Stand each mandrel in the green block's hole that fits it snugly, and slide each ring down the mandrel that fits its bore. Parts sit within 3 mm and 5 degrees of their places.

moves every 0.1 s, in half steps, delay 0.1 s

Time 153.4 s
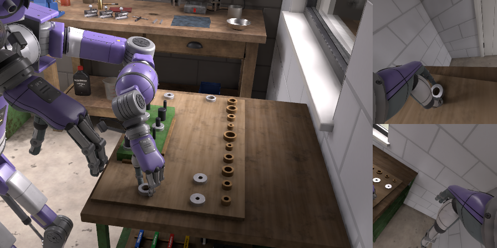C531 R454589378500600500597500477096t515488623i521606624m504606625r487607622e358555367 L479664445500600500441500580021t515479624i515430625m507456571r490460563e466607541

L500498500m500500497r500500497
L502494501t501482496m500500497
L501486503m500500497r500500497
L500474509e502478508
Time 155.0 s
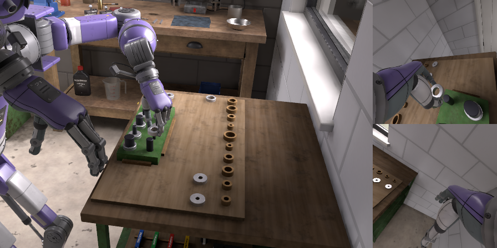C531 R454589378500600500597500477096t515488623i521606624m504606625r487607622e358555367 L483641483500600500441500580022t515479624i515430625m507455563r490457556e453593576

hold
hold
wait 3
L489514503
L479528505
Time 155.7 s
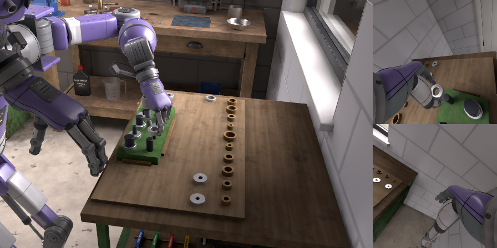C531 R454589378500600500597500477096t515488623i521606624m504606625r487607622e358555367 L482642483500600500441500580022t515479624i515430625m507455563r490457556e452593577

L482528504
L492522502
L497522501
L497520501
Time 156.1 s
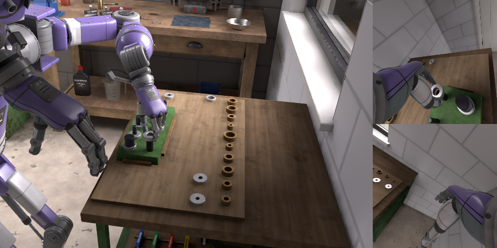C531 R454589378500600500597500477096t515488623i521606624m504606625r487607622e358555367 L479647483500600500441500580022t515479624i515430625m507455563r490457556e452596578

L499512502
hold
hold
hold
L500518500
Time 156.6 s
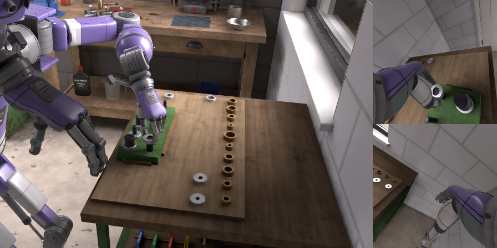C531 R454589378500600500597500477096t515488623i521606624m504606625r487607622e358555367 L479649484500600500441500580022t515479624i515430625m507455563r490457556e451597578

L500534500t500486497i502513497
L501538498t500495499i501505499
L501530498t500501500i500499500
L500520500i500499500e501502498
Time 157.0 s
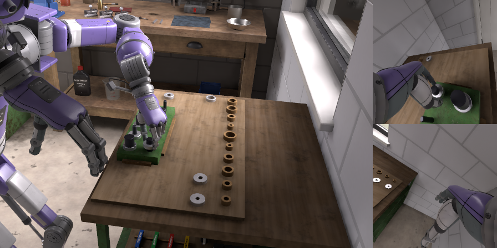C531 R454589378500600500597500477096t515488623i521606624m504606625r487607622e358555367 L479655484500600500441500580023t515480624i515430625m507455563r490457556e451600577

L500510500t501502500i500498500
L500502500t500502500i500498500
L500500500t500505500i500493500m500500502r500501502
L500486500t500506500i500490500m500501506r500501505
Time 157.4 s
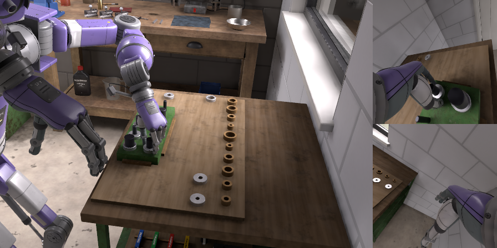C531 R454589378500600500597500477096t515488623i521606624m504606625r487607622e358555367 L479657484500600500441500580026t515482624i515428625m507455563r490457556e452600577

L501468498t500503500i500490500m500502507r500502506
L511446492i500496500m500501507r500502506
L523430483i500501500m499500506r500501505
L545444468r500500504
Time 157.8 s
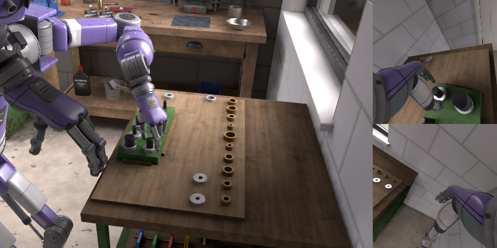C531 R454589378500600500597500477096t515488623i521606624m504606625r487607622e358555367 L481649482500600500440500580034t515487624i515418625m507457571r490460563e453596576

L567468453
L581494444m500500501e540492431
L582516443
L581530444
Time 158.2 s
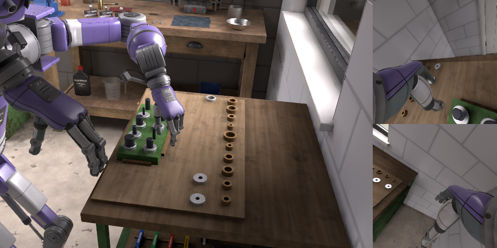C531 R454589378500600500597500477096t515488623i521606624m504606625r487607622e358555367 L496643472499600500441500580033t515486624i515420625m506456574r490460566e461594562

L575540448
L569544454
L559544459
L541536472
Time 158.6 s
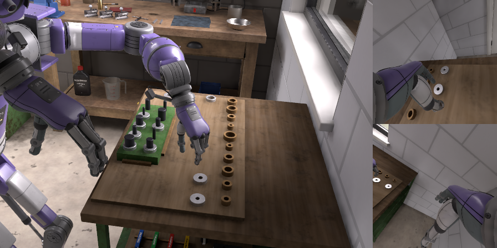C531 R454589378500600500597500477096t515488623i521606624m504606625r487607622e358555367 L511652461499600500441499580033t515486624i515420625m506457574r490460566e466600547

L522526485
L510516494e503500490
Le501496498
hold
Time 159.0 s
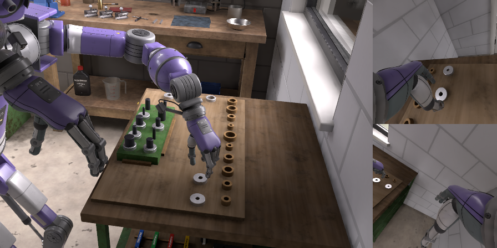C531 R454589378500600500597500477096t515488623i521606624m504606625r487607622e358555367 L516656458499600500441500580033t515486624i515420625m506457574r490460566e467601543

hold
hold
hold
hold
L500510500
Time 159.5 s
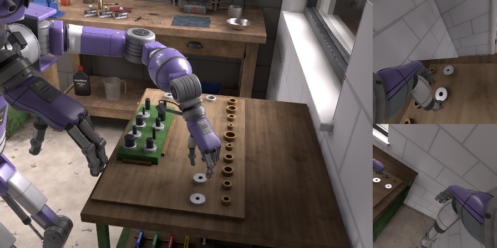C531 R454589378500600500597500477096t515488623i521606624m504606625r487607622e358555367 L516656458500600500441500580033t515486624i515420625m506457574r490460566e467601543

L500520500t500497500i500503500
L500530500t500495500i500505500
L500532500i500505500
L500526500t500496500i500505500
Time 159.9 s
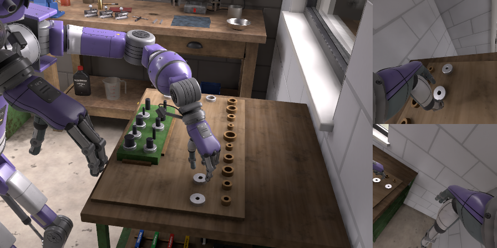C531 R454589378500600500597500477096t515488623i521606624m504606625r487607622e358555367 L516661458500600500440500580028t515483624i515424625m506457574r490460566e466604543

L500518500t500496500i500505500
L500510500t500496500i500505500
Lt500496500i500505500
Lt500499500i500501500
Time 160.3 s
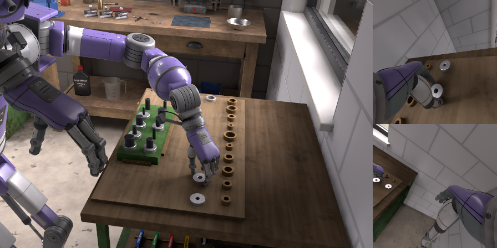C531 R454589378500600500597500477096t515488623i521606624m504606625r487607622e358555367 L516664458500600500441500580023t515480624i515428626m506457574r490460566e466605543

Lt501494499i501507499m500500499r500500499
Lt501487497i502514497m500500497r500500497
Lt501483496i502518495
Lm500500497r500500497
L499500502t501484496i502519495m500500497r500500497
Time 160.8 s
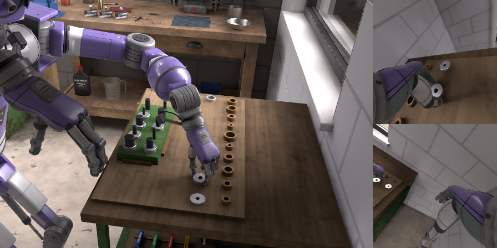C531 R454589378500600500597500477096t515488623i521606624m504606625r487607622e358555367 L516664458500600500441500580020t515478624i516428625m506457572r490460563e466605543

L499496502i502518496m500500497
L500484504m500500497r500500497
L499472511m500500497r500499497
L489460537
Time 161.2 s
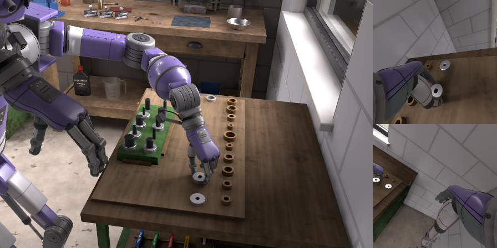C531 R454589378500600500597500477096t515488623i521606624m504606625r487607622e358555367 L516662459500600500440500580020t515478624i515429625m506456568r490460560e466604544

L479454566m500500497r500499498
L475456587e477468588
L473462595m500499498r500499498
L471468598
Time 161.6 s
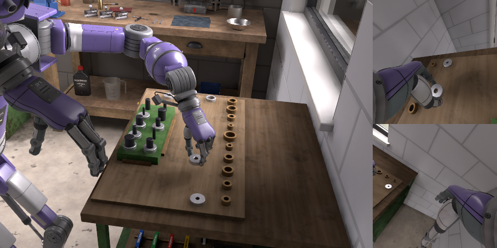C531 R454590378500600500597500477096t515488623i521606624m504606625r487607622e358556367 L511653474501600500440501580020t515478624i515429625m506456564r490458557e461598562

L471472598
L470476600m500499499r500499499
L472476601
L471478598
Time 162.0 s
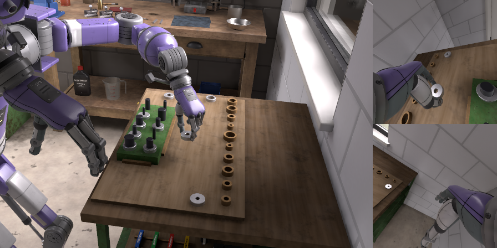C531 R454589378500600500597500477096t515488623i521606624m504606625r487607622e358556367 L505647495501600500440501580021t515478624i515429625m506455563r490457556e450596580

L470480600e434486566
L470482600e429484562
L472484601
L471486603
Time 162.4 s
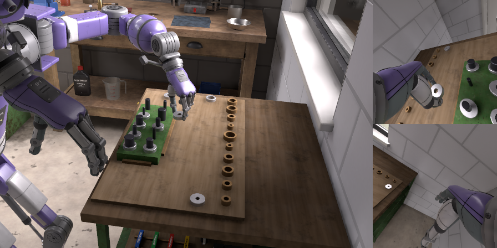C531 R454589378500600500597500477096t515488623i521606624m504606625r487607622e358555367 L499643514501600500440501580021t515478624i515429625m506455563r490457555e438594591

L472486601
L473490595
L475494582
L482500561
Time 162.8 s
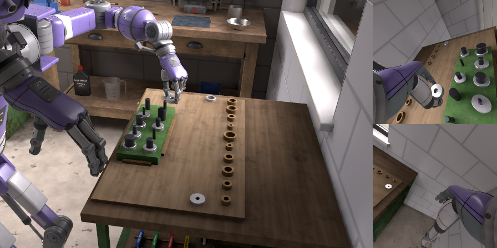C531 R454589378500600500597500477096t515488623i521606624m504606625r487607622e358555367 L493641535500600500441501580021t515478624i515429625m506455563r490457555e422593601

L490504535
L497504519
hold
L500500500
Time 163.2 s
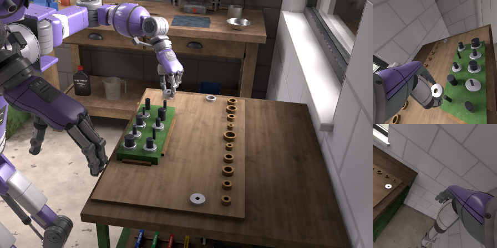C531 R454589378500600500597500477096t515488623i521606624m504606625r487607622e358555367 L491641545500600500441500580021t515478624i515429625m506455563r490457555e415592603

hold
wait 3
L490514501
L483526502
L485528503
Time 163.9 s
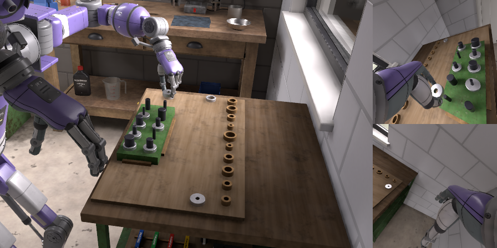C531 R454589378500600500597500477096t515488623i521606624m504606625r487607622e358555367 L489643545500600500441500580021t515478624i515429625m506455563r490457555e413592604

L492524502
L497520501
L500520500
hold
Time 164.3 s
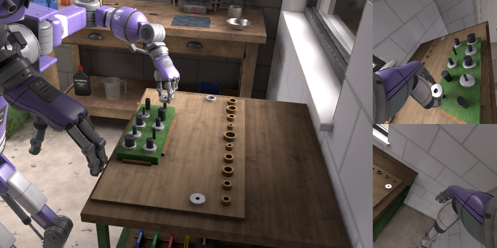C531 R454589378500600500597500477096t515488623i521606624m504606625r487607622e358555367 L488647545500600500441500580021t515478624i515429625m506455563r490457555e413592604

L500504500
hold
hold
L500518500
L500534500t501487498i502513497
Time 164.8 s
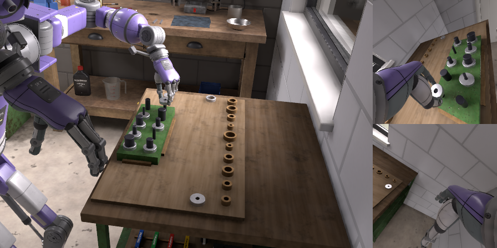C531 R454589378500600500597500477096t515488623i521606624m504606625r487607622e358555367 L488649545500600500441500580021t515478624i515429625m506455563r490457555e413592604

L500536500t500496499i500505499
L500532500t500501500i500499500
L500520500t500501500
L500508500t500501500i500498500
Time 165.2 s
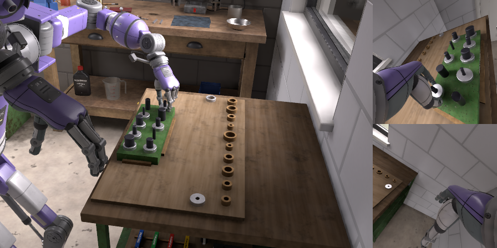C531 R454589378500600500597500477096t515488623i521606624m504606625r487607622e358555367 L488656545500600500441500580023t515479624i515429625m506455563r490457555e414593604

Lt500502500i500498500
L500500500t500505500i500493500m500501502r500501502
L500486500t500507500i500491500m500501505r500501505
L500466504t500504500i500490500m500502507r500501505
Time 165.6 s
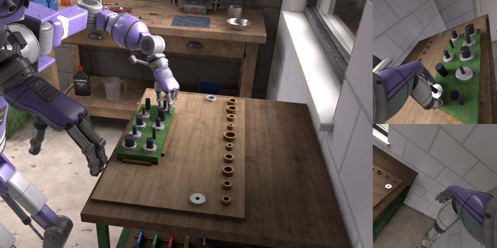C531 R454589378500600500597500477096t515488623i521606624m504606625r487607622e358555367 L488657545500600500441500580026t515482624i515426625m506455563r490457556e414593604

L501450523500498500500i500497500m500501507r500501505
L503446545500496500500i500501500m500500506r500501505
L505462574500494500500r500501505
L506488597500494500500r500501504
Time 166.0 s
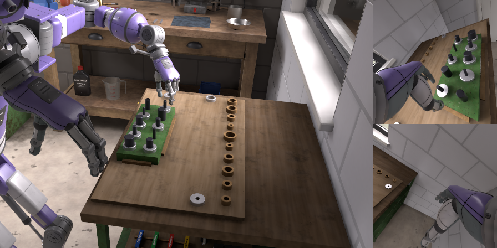C531 R454589378500600500597500477096t515488623i521606624m504606625r487607622e358555367 L488647552500600500439500579033t515486624i515419625m506457572r490459563e409591605

L506512609500494500500m500500501e473502508
L506526604500494500500e481506505
L506536597502494501500e492504502
L505538585502494501500e499502502
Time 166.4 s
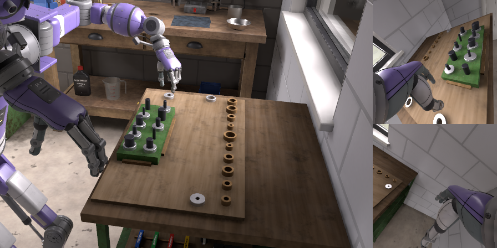C531 R454590378500600500597500477096t515488623i521606624m504606625r487607622e358556367 L489649572500600499436501577033t515486624i515420625m506456574r490460566e404592606

L504536559e503504499
L501524530
L501514514
L501504503500498500500
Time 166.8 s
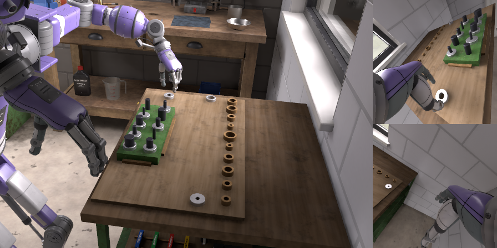C531 R454589378500600500597500477096t515488623i521606624m504606625r487607622e358556367 L490656585500600500434500575033t515486624i515420625m506456574r490460566e405592606

hold
hold
hold
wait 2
L499508502
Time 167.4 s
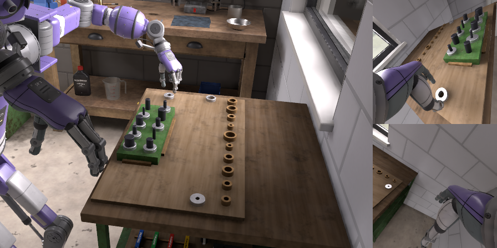C531 R454589378500600500597500477096t515488623i521606624m504606625r487607622e358556367 L490656585500600500433500575033t515486624i515420625m506456574r490460566e405592606

L499518502t500497500i500503500
L500528500t500495500i500505500
L500534500i500505500
L500528500t500496500i500505500
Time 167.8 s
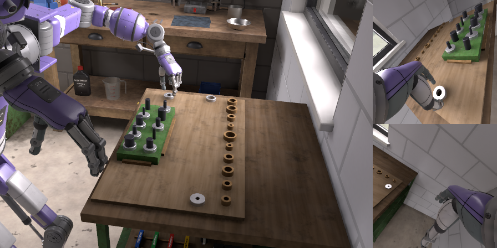C531 R454589378500600500597500477096t515488623i521606624m504606625r487607622e358556367 L490662586500600500433500575027t515482624i515424625m506456574r490460566e406593606

L501516498t500496500i500505500
L500508500i500505500
Lt500496500i500505500
Lt500497499i500504499
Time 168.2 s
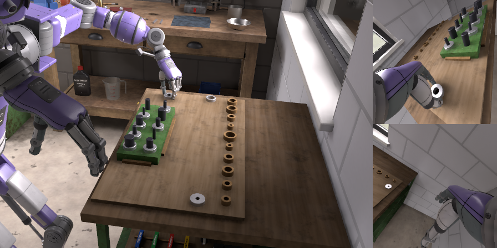C531 R454589378500600500597500477096t515488623i521606624m504606625r487607622e358556367 L490664585500600500433500575022t515480624i515428625m506456574r490460566e407593606

Lt501491499i501510498m500500498r500500498
L500502500t501485497i502516496m500500497r500500497
Lt501483497i502516496m500500497
L500500500t501482496i502517496m500500497r500500497
L500498500i502517496m500500497r500500497
L500494500m500500497
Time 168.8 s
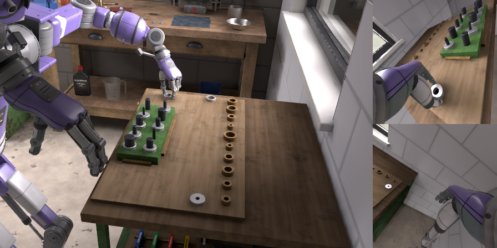C531 R454589378500600500597500477096t515488623i521606624m504606625r487607622e358556367 L490664585500600500433500575021t515479624i515429625m506456570r490460563e407593606

L499484497t502483496m500500497r500500497
L497474489
L487458465500502500500m500500497r500499497
L478444440500506500500
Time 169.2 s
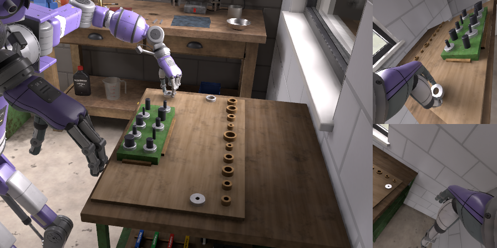C531 R454589378500600500597500477096t515488623i521606624m504606625r487607622e358556367 L490661585500600500433500574021t515478624i515429625m506456567r490460559e406593606

L472442423500506500500
L470448415500506500500m500499498r500499498
L468454414500506500500e485500503
L467456411500506500500
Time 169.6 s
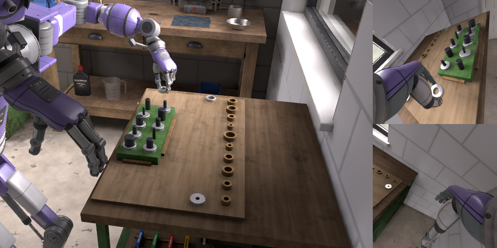C531 R454589378500600500597500477096t515488623i521606624m504606625r487607622e358555367 L483648567500600500437500577021t515478624i515429625m506456564r490458557e400591607

L470464417499504502500
L472472423499506502500
L479484443
L487496465
